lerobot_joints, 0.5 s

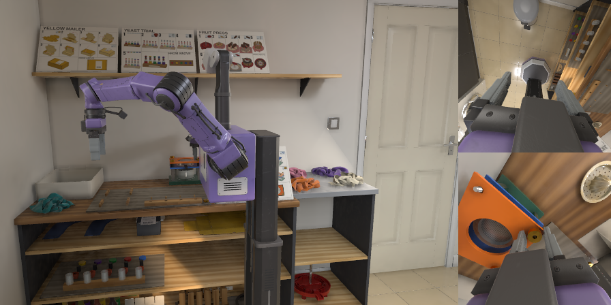R joints 139 45 -92 79 69 -78 34, 74 -768 1011, 0 0 -100, -80 60 0, 37. L joints 145 19 51 84 -5 -104 77, 499 97 1208, 0 0 -100, 0 -100 0, 94. Torso joints 779. Base. Camera 273 1319 1417, -18 -97 -17, -98 18 0
{"right_j1.pos": 139.4, "right_j2.pos": 45.2, "right_j3.pos": -92.2, "right_j4.pos": 78.6, "right_j5.pos": 69.1, "right_j6.pos": -78.3, "right_j7.pos": 33.5, "right_grip.pos": 40, "left_j1.pos": 145.4, "left_j2.pos": 18.9, "left_j3.pos": 50.9, "left_j4.pos": 83.8, "left_j5.pos": -4.9, "left_j6.pos": -104.1, "left_j7.pos": 76.8, "left_grip.pos": 100, "t1.pos": 778.9, "forward.pos": 0.0, "left.pos": 0.0, "turn_left.pos": 0.0}

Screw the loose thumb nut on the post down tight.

{"right_j1.pos": 146.0, "right_j2.pos": 45.0, "right_j3.pos": -91.6, "right_j4.pos": 78.7, "right_j5.pos": 60.8, "right_j6.pos": -74.4, "right_j7.pos": -30.5, "right_grip.pos": 40, "left_j1.pos": 145.3, "left_j2.pos": 18.9, "left_j3.pos": 50.8, "left_j4.pos": 84.0, "left_j5.pos": -5.1, "left_j6.pos": -103.9, "left_j7.pos": 76.8, "left_grip.pos": 100, "t1.pos": 779.7, "forward.pos": 0.0, "left.pos": 0.1, "turn_left.pos": 0.0}
